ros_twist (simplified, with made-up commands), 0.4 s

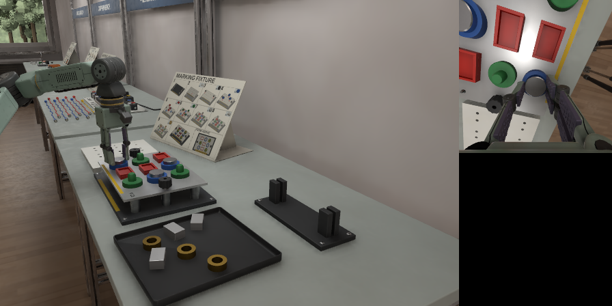R 590 17 950, 0 0 -100, -100 -9 0, 38. Base. Camera 179 -1015 1305, 59 74 -31, 78 -63 0

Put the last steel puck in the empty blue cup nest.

twist: {linear: {x: 0.000, y: 0.000, z: 0.000}, angular: {x: 0.00, y: 0.00, z: 0.00}}
gripper: {position: 0.049}
cmd_vel: {linear: {x: 0.000, y: 0.000}, angular: {z: 0.000}}
